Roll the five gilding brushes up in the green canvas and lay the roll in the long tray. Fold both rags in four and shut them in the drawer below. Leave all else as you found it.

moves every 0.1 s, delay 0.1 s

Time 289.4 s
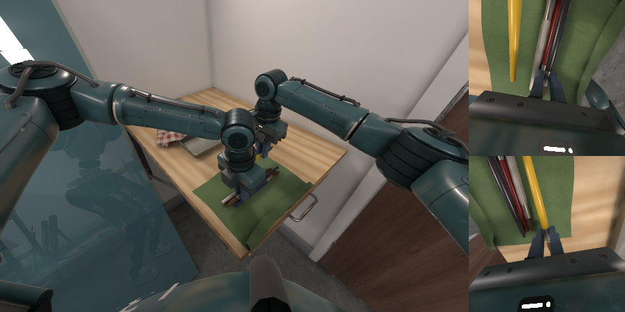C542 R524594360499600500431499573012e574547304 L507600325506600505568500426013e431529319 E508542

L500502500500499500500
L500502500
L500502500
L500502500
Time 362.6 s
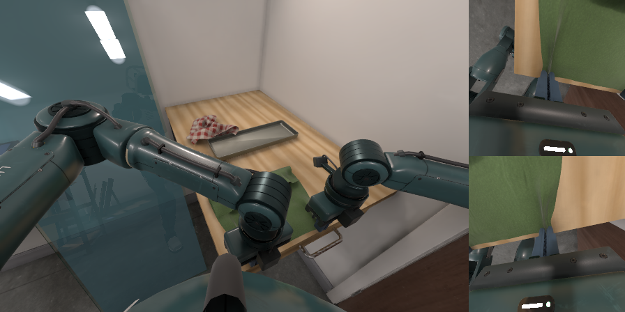C542 R555605306500600501591500541002e624554278 L513605287500600500591500542002e442540311 E498542

R506496497494499498500 L500496493495501498500
R507495495493500497500 L502494491493500497500
R506495492493500497500 L504495490492500497500
R505496490492500496500 L505497489492500497500
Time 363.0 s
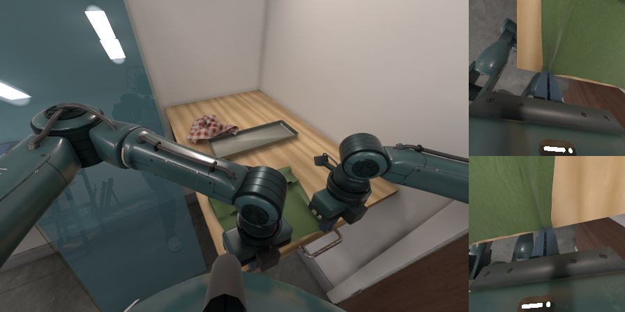C542 R557604304503600491591501541002e624554279 L513603284504599491591500541002e440542311 E498542

R505496489492500496500 L505497489492500497500
R505496489492500496500 L505496490492500496500
R505496489492500496500 L505496489492500496500
R506497488492500496500 L505496488492500497500
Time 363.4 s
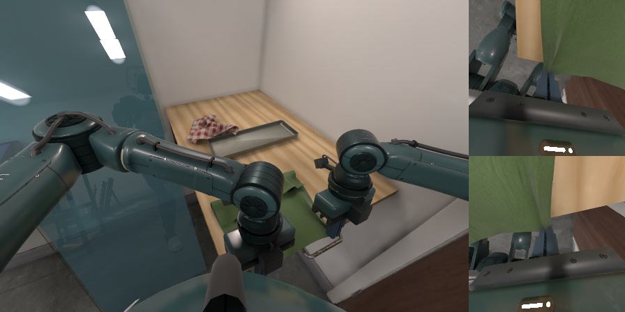C542 R559602299509597479591500541002e623554281 L515602279509597479591500541002e438545310 E498542

R506496488491500496500 L505497487492500497500
R505496488492500497500e499494503 L505497488492500496500
R504497490493500497500e500492503 L504497491493500497500
R504498492495500498500e500494501 L503497493495500498500
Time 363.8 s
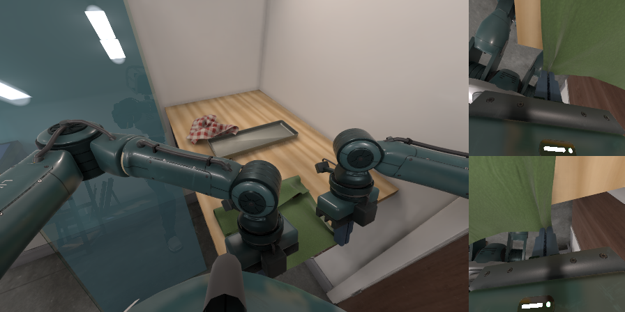C542 R561600294514594469591500541002e622552282 L517600275514594469591500541002e437549310 E498542

Re500498500 L502499496
L501500498
R500500500
hold
hold
